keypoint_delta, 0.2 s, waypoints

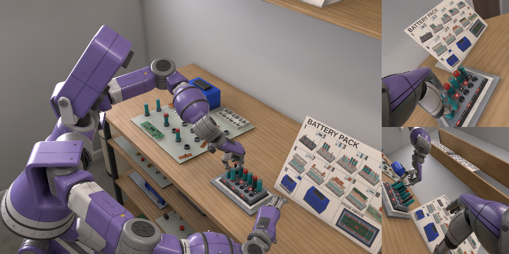R 222 954 861, 52 68 52, 15 -68 72, 96, tips 15 -12 123, 21 106 124, 4 106 125, -13 107 122. L 124 1009 1169, -1 100 0, -98 -1 -22, 7, tips 15 -30 124, 16 -59 125, 7 -44 66, -10 -41 58. Base. Camera 1105, -2 57 82, 100 3 0

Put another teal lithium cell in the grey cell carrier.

R500500500t500500500i500500500m500500500r500500500 L500507500506500501494500499t501493498i501507498m500500500r500500500 B500500500
